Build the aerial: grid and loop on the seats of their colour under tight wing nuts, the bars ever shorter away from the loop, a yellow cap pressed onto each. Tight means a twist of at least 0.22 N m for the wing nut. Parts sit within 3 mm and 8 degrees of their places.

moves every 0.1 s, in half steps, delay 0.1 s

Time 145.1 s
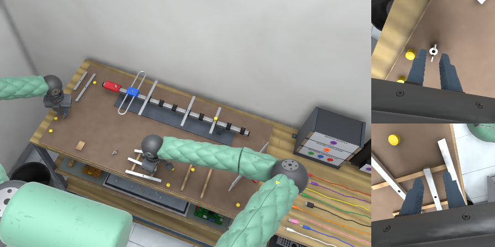C559 R486850395500600501465500406032e598753351 L379854465500600500600500503022e299732392

R485522469500482500500
R492518479500488500500
R497508490
hold
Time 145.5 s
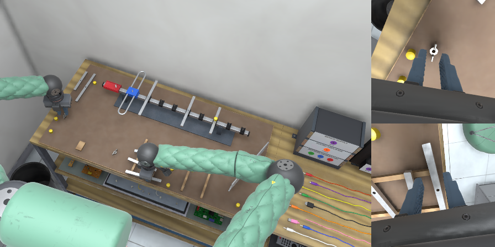C559 R484854391500600500475500403032e596755351 L379854465500600500600500503022e299732392

hold
hold
R501502496 L501502498502498499500
R501508496 L501508498
R501514496 L501512496500498500500
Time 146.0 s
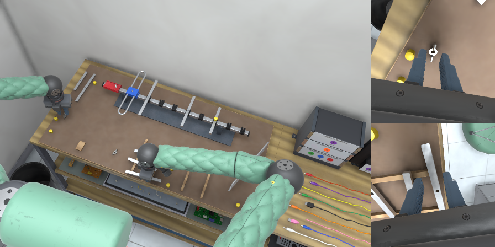C559 R484855390500600500475500403032e596756351 L379855465500600501600500504022e299732392

R499518498 L501514498
R499514498 L501514498
R501508498 L501508498
hold
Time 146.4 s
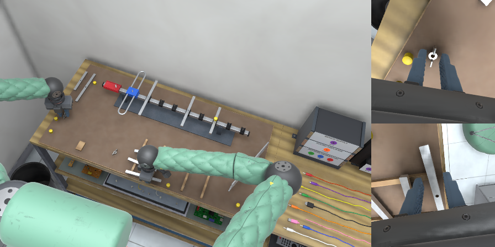C559 R484858390500600500475500403032e595758351 L379859466500600500600500505022e301733394

hold
R501498496500500500468 L501496496500500500478
hold
R499498498
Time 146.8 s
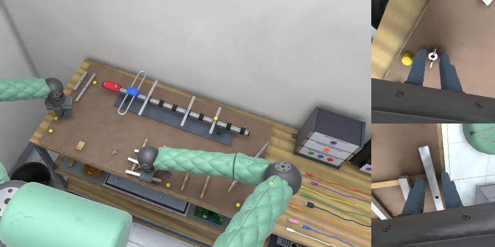C559 R484859390500600500475500403011e595758351 L379859465500600500600500505019e301733394

hold
hold
hold
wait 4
R504488501500498500500 L501484498
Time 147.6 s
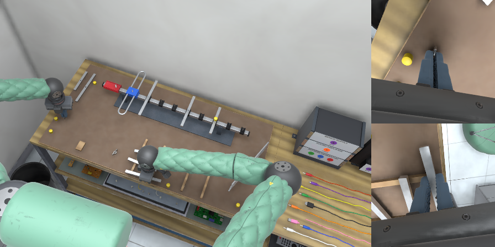C559 R484859390500600500475500403011e595758351 L379859465500600500600500505003e301733394

R508476506500494500500 L506472498500502500500
R519462522500486500500 L524454503500510500500
R532452537500478500500 L545440510500518500500
R544448551500472500500 L568436517501524502500
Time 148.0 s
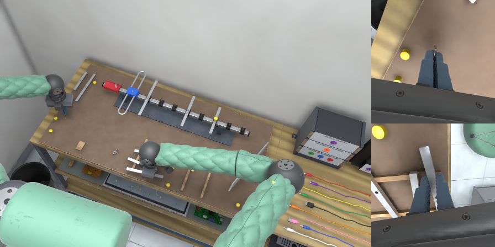C559 R488852395500600500485500401011e598752351 L384850467500600500600500498003e301732394

R551450560500466500500 L586436522501530502500e548494557
R555452565500462500500 L598440527500536500500e559492566
R554456563500462500500 L596448528500536500500e564494567
R555458565502462499500 L602452528500538500500e571492571
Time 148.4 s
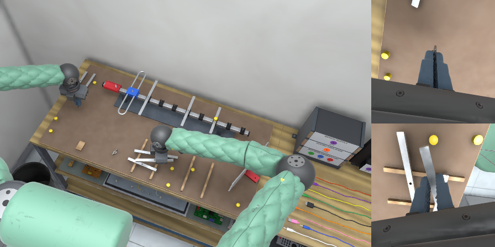C559 R499842409500600500511500401011e601741350 L403839473500600500597500474003e310730404

R554460563502462499500 L602456526500538500500
R554462563502462499500 L602460526500538500500
R552464564500462500500 L602464526500538500500
R553466566500462500500e492482509 L607464529502540499500
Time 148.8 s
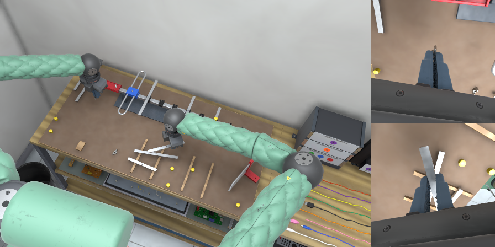C559 R510835423500600500538500408011e603735349 L425831479500600500585500448003e324729417

R555468565502462499500e492482509 L605468530502540499500
R554472563502462499500 L604472528500540500500e597494561
R554474561500462500500 L600474527500538500500e601492558
R555472565500462500500 L595478524502534499500
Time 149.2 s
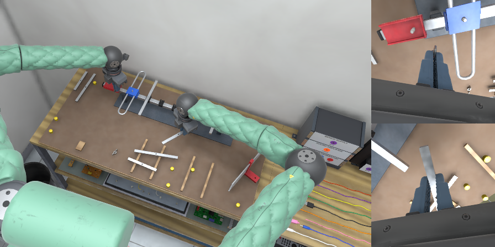C559 R522829438500600500563500422011e603730349 L447825486500600500566500425003e342726429

R554476563502462499500 L578488518502528499500
R552478564502462499500 L554494513500520500500
R552482562502462499500 L529498508500512500500
R550488562501462498500 L513500500
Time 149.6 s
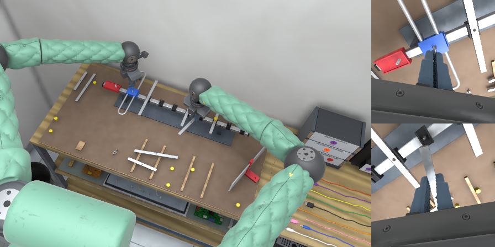C559 R533825452499600500582500443011e601730351 L460825490500600500553500416003e353727434

R552494564501462498500
R545506553500468500500
R537518541500474500500
R526522524502484499500
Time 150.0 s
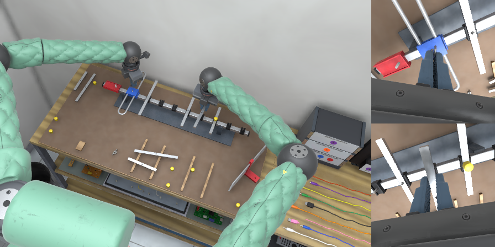C559 R543827464500600500593500464011e597734354 L460825490500600500553500415003e353727434

R514520511502492499500
R504510501
hold
L499496496
